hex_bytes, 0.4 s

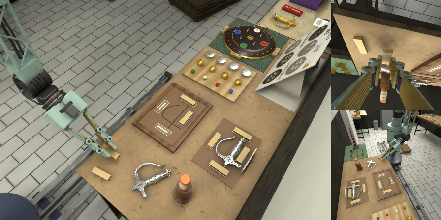R -215 822 404, 65 64 -40, 53 -1 85, 21. Base. Camera 1666, 0 82 58, 100 0 0

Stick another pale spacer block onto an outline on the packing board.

644B6C8BE85C7EC845ECA800800800
